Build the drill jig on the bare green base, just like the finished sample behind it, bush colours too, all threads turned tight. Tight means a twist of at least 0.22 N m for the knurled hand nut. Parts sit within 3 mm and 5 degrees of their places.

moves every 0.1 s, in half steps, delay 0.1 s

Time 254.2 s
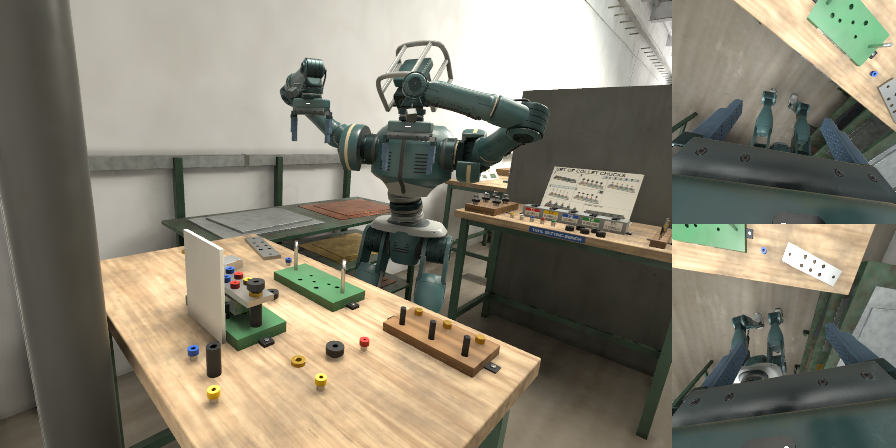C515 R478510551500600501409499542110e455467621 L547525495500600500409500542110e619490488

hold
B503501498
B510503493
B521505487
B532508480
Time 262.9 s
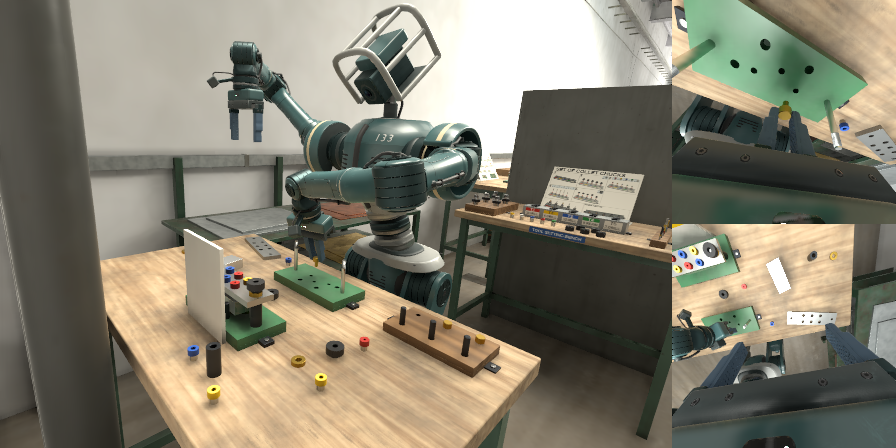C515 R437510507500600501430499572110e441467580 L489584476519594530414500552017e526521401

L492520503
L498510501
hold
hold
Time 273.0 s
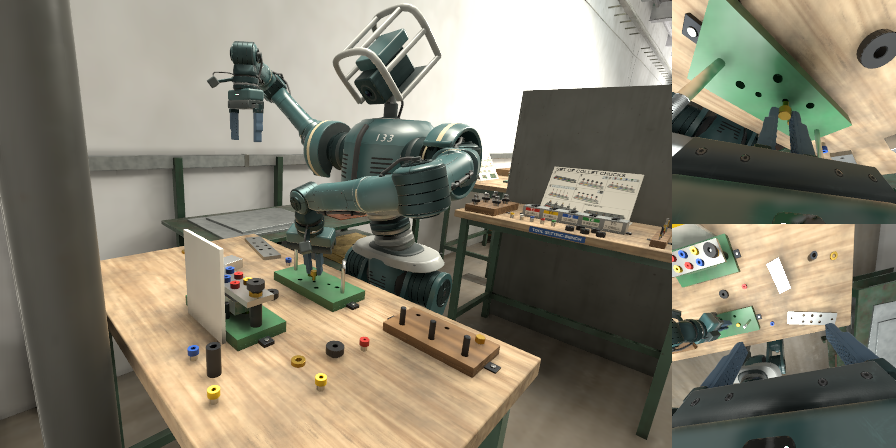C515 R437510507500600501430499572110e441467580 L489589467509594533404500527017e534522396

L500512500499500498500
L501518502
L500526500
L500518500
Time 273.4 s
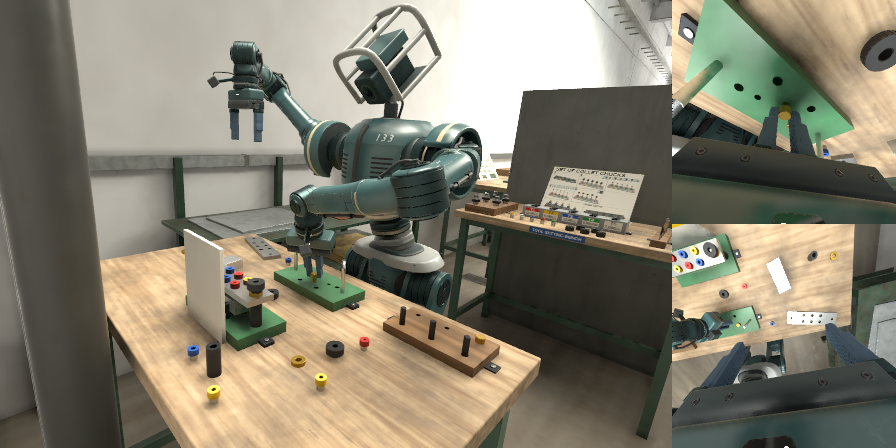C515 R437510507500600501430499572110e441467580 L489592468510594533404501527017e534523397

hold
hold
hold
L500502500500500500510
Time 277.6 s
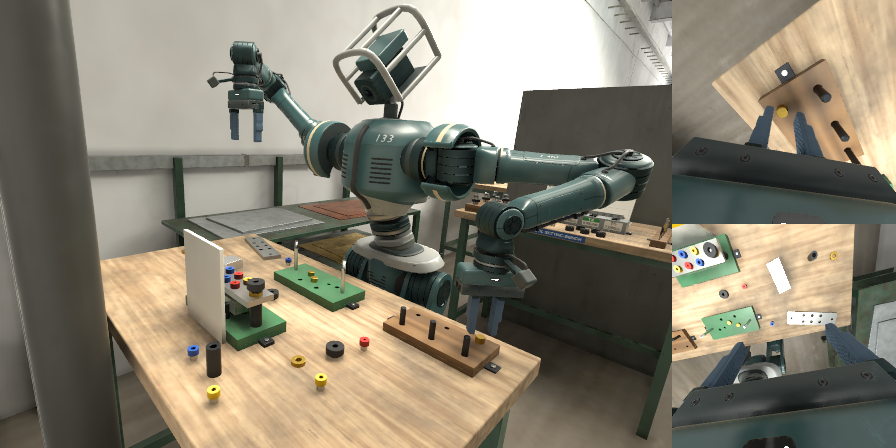C515 R437510507500600501430499572110e441467580 L573590404500600500400500501030e640515429

L503526503
L501520502
L500512500
L500504500
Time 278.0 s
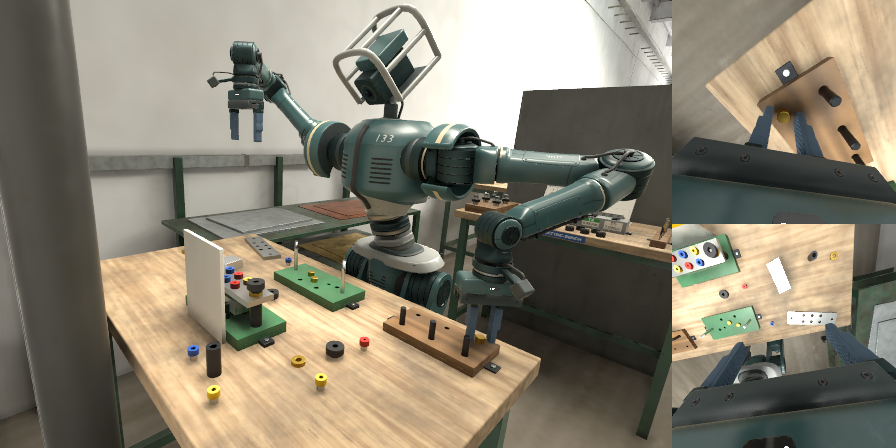C515 R437510507500600501430499572110e441467580 L573595405500600500400500502030e640514428

hold
L500500500500500500470
L500500500
hold
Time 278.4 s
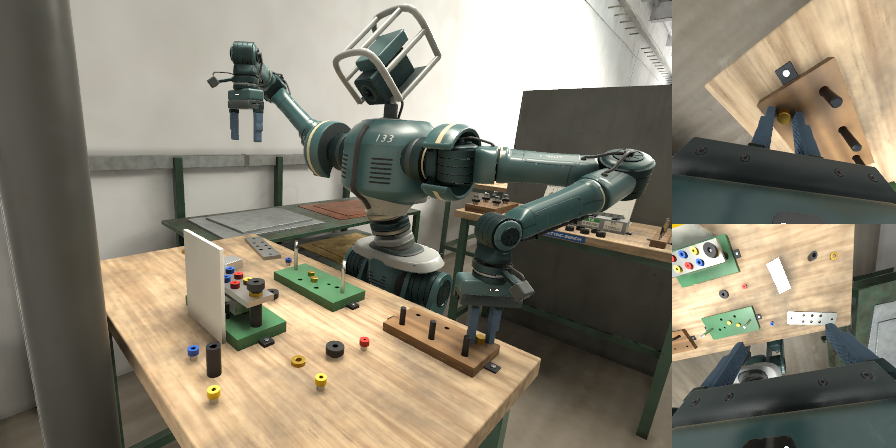C515 R437510507500600501430499572110e441467580 L573595405500600500400500502021e640514428

hold
hold
hold
L498468501503500501500
L492438503506500500500
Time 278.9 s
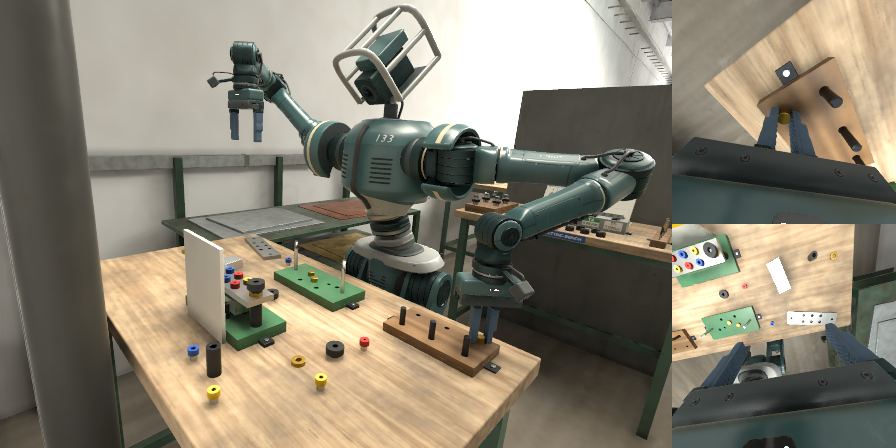C515 R437510507500600501430499572110e441467580 L573595405500600500400500502017e640514428

L471426513513500500500e492512484
L442430523519500500500
L417446529519500500500
L404464534515500499500
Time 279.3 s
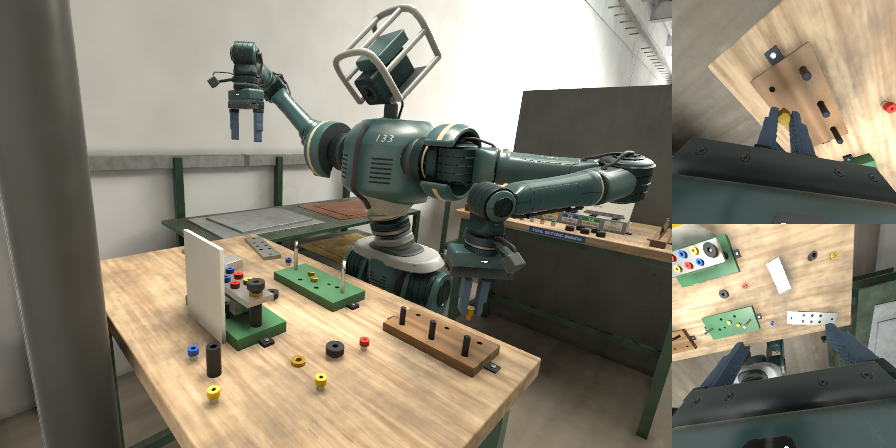C515 R437510507500600501430499572110e441467580 L565580408500600509400500502017e638516425

L400478535508500499500
L399482534
L399484534
L399484538
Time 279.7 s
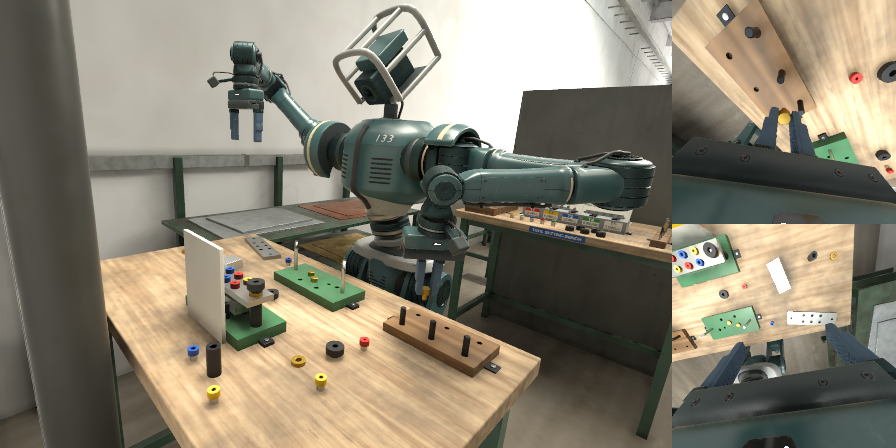C515 R437510507500600501430499572110e441467580 L544575416501599514400501502017e621516405

Re499500498 L403484543499500503500e384488435
L408482552496500501500
L416482564496500501500
L424482572496500501500
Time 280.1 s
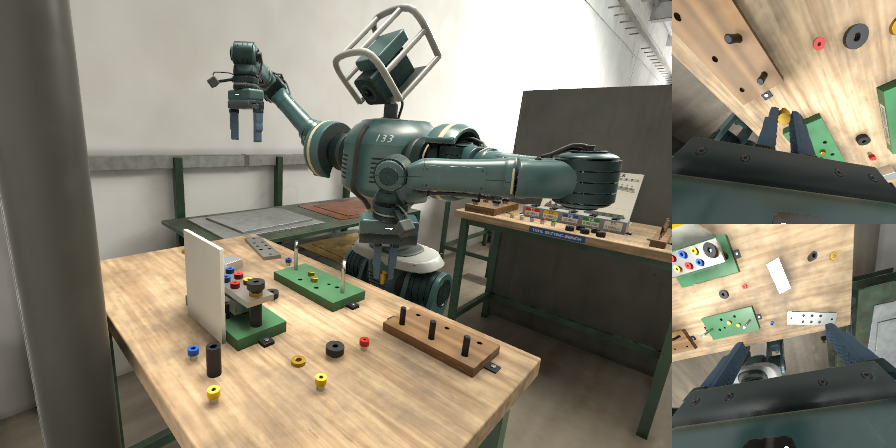C515 R437510507500600501430499572110e441467580 L524572426501599512400501502017e596514391

L433482579496500501500
L439480585496500501500e372476492
L444482588494500502500
L444488588494500500500
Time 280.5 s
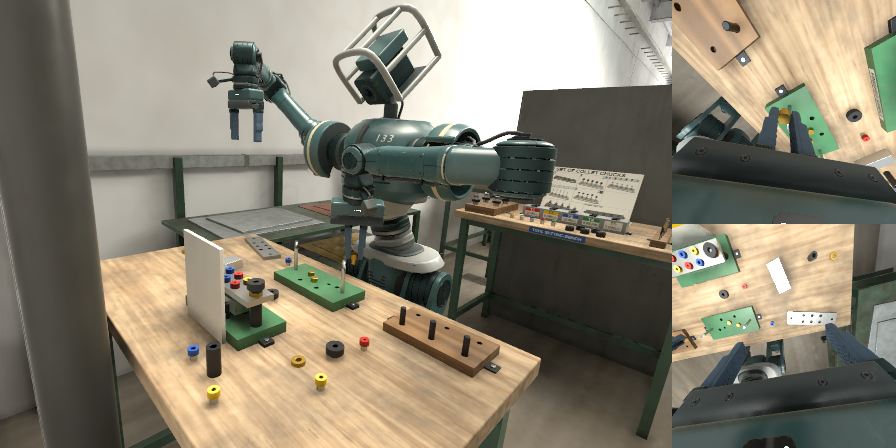C515 R437510507500600501430499572110e441467580 L510568443500600509400500502017e569511387

L445508585494500500500
L451530577494500500500
L465562557494500502500
L479584535494500502500
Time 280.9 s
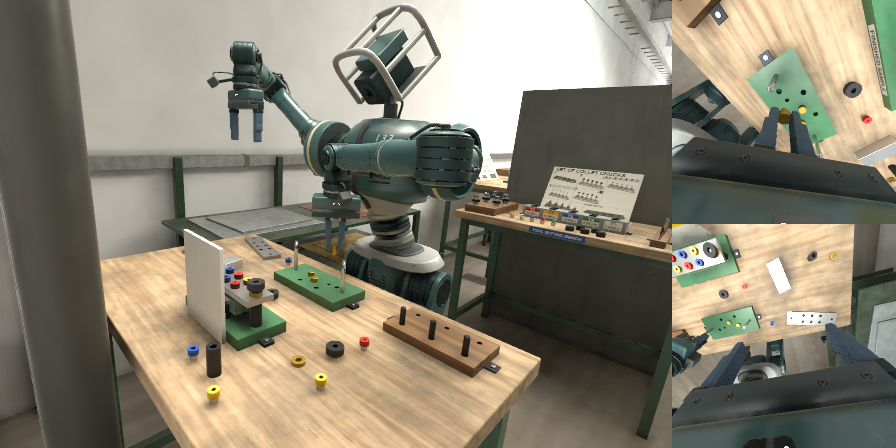C515 R437510507500600501430499572110e441467580 L500571460501600503400501502017e541509393

L492584513496500501500e467540514
L499568503496500501500
L500542500
L500522500
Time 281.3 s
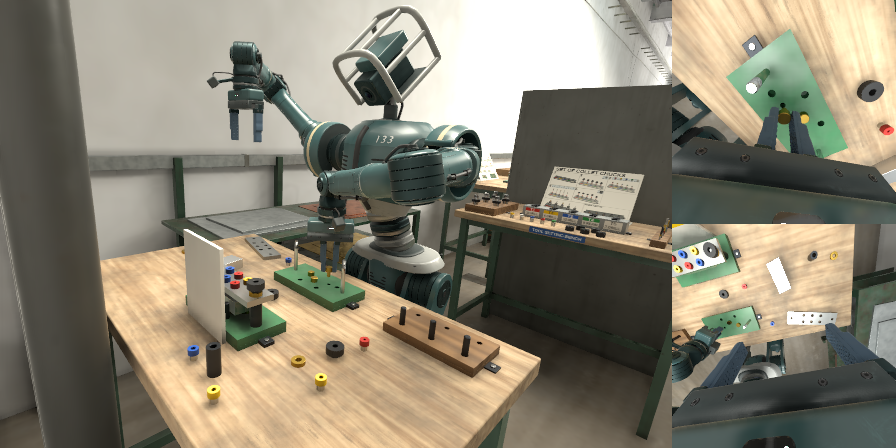C515 R437510507500600501431500572110e441467580 L498587463500600500400500502017e532517397

L499508498
L501504497
hold
hold
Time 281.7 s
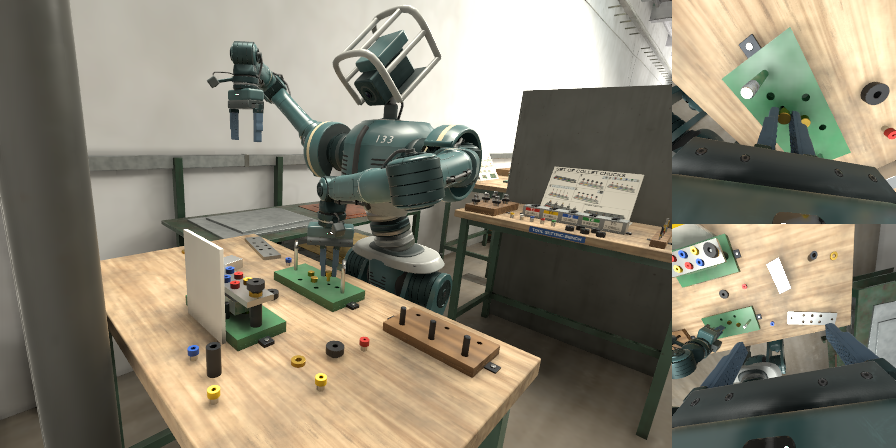C515 R437510507500600501430499572110e441467580 L498589462500600500400500502017e532519398

hold
L501506504
L502510506
L503510503
L501508502
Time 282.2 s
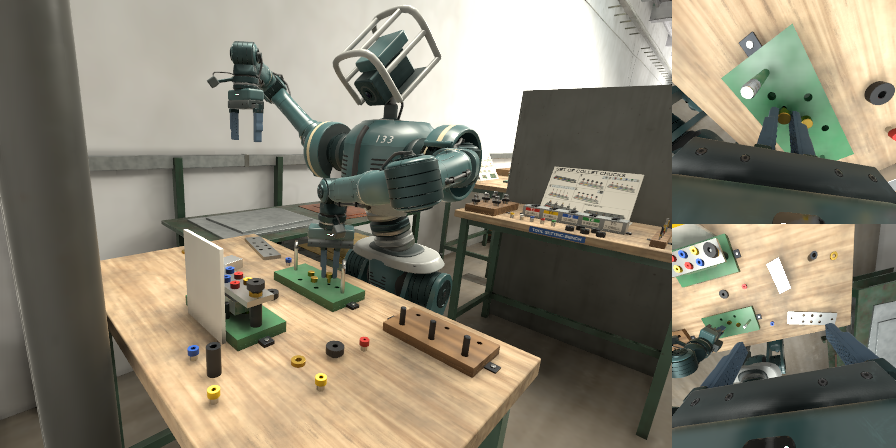C515 R437510507500600501430499572110e441467580 L498590463500600500400500502017e531520398

L500508500
L500512500
L500518500
L500524500
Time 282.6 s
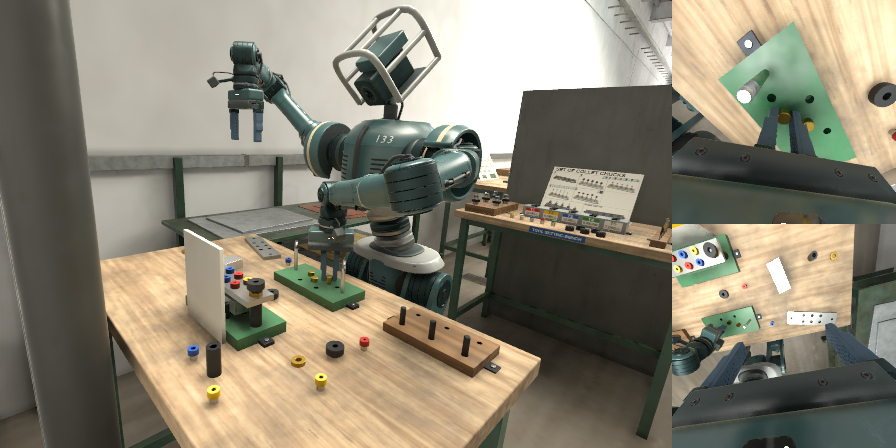C515 R437510507500600501430499572110e441467580 L498593463500600500400500502017e531521398

L500518500
hold
hold
L500504500500500500510
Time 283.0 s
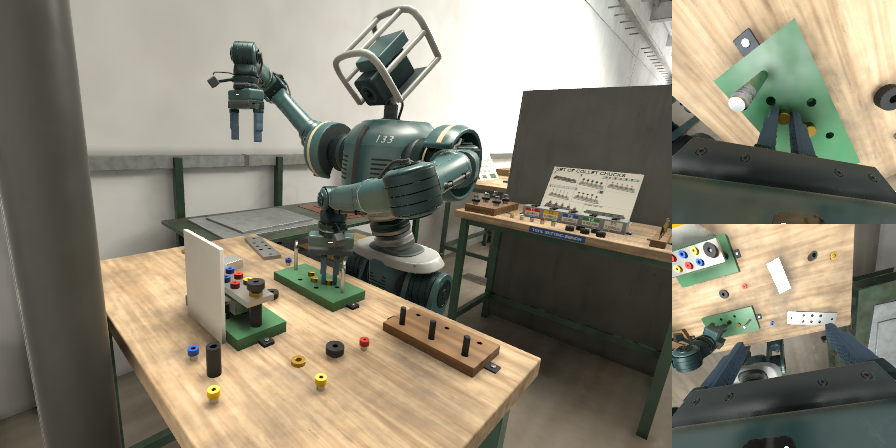C515 R437510507500600501430499572110e441467580 L498595463500600500400500502017e531523398

L500504500500500500508
hold
hold
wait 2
L503472501502500499500
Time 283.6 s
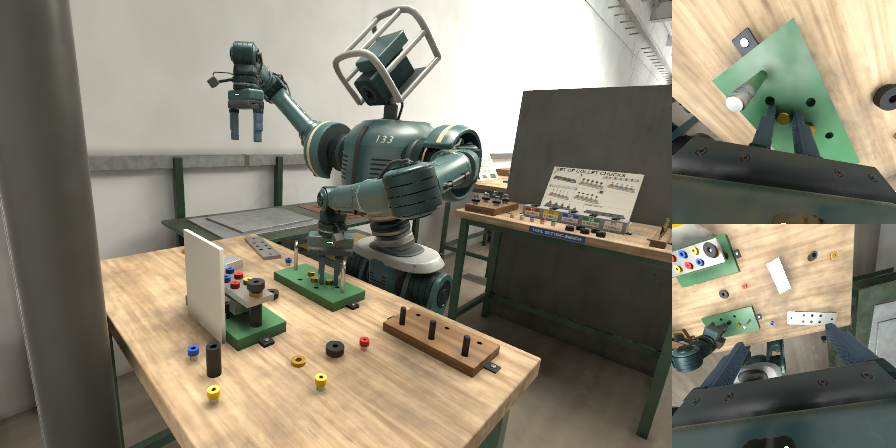C515 R437510507500600501430499572110e441467580 L498595463500600500400500502024e531523398

L502438499504500501500
L506410494506500500500
L516402484510500499500
L534416465510500499500
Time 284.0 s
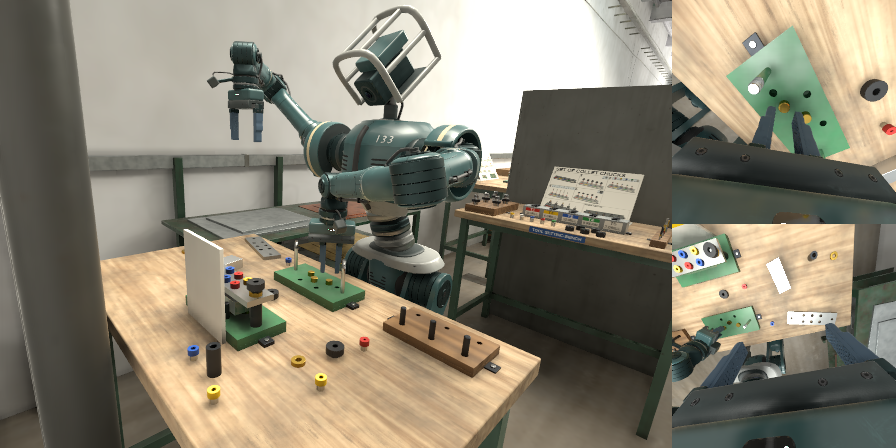C515 R437510507500600501430499572110e441467580 L499584463500600503400500502025e534517396

L551438446511500500500
L564470430511500500500
L571492424510500499500e650500474
L574506421510500499500
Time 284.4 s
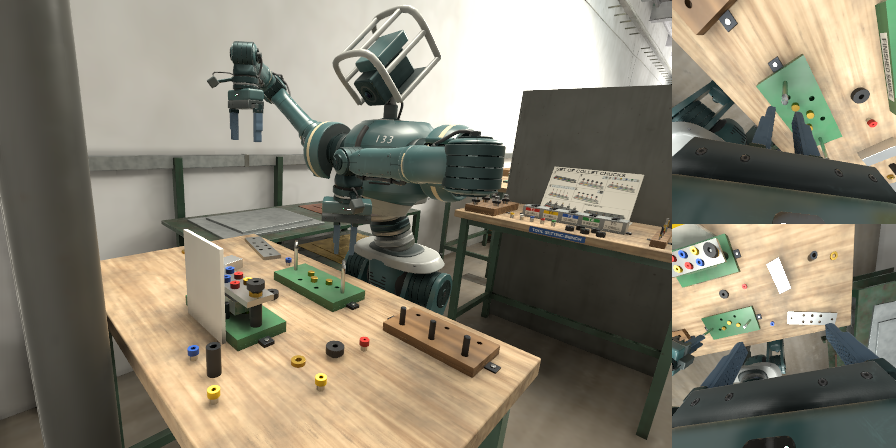C515 R437510507500600500430500572110e441467580 L508571453499599511400499502025e556512389

L574508421510500499500
L574510421
L573512419
L571522420
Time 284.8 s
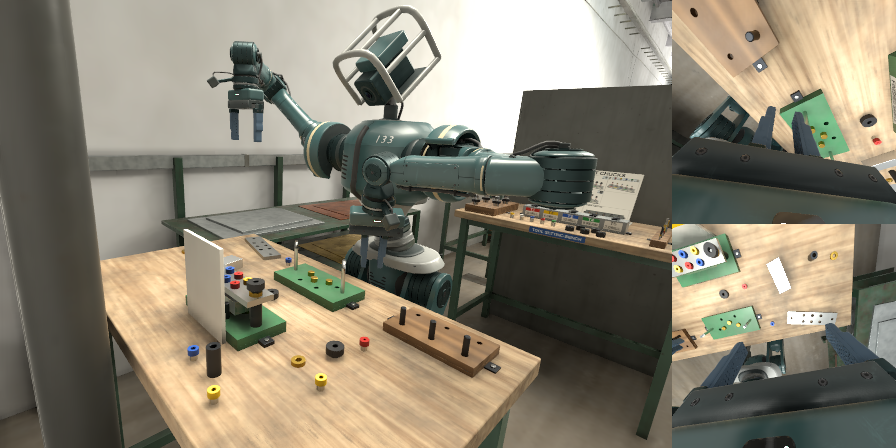C515 R437510507500600501430500572110e441467580 L524572436499598517400499502025e589514389

L565532426499500498500
L547544447e562504531
L525548470
L509538488
